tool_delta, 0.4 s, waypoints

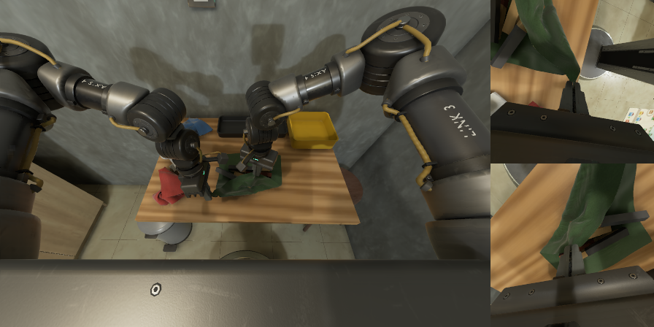R 43 516 324, 0 100 0, -91 0 42, 2. L -117 491 219, 17 97 -18, -2 -18 -98, 2. Base. Head 0 55. Camera 602, 0 82 57, 100 0 0

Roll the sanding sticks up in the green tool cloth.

R512472477500501516498 L504490493500500500503 B500500500
